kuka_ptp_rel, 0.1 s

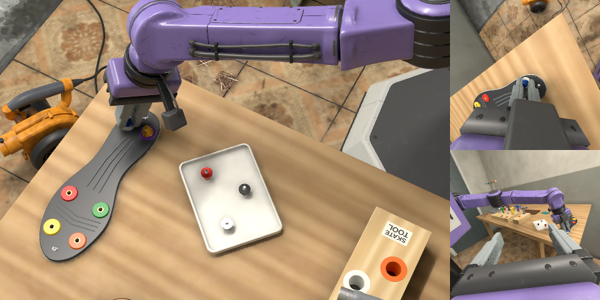R joints 154 82 13 110 26 -69 94, 454 -230 978, 15 99 -7, 99 -15 0, 94. L joints 88 -10 72 20 81 74 96, 715 7 789, 32 -11 -94, -94 5 -32, 12. Torso joints 628. Camera 757 623 1738, -14 -47 -87, -94 35 -3

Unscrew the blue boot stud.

R: PTP_REL {A1 0.06, A2 0.08, A3 -0.04, A4 -0.01, A5 -0.05, A6 -0.05, A7 0.06}
L: PTP_REL {A1 -0.13, A2 -0.07, A3 0.44, A4 -0.32, A5 -0.05, A6 0.02, A7 11.34}
L: GRIP(0.0)
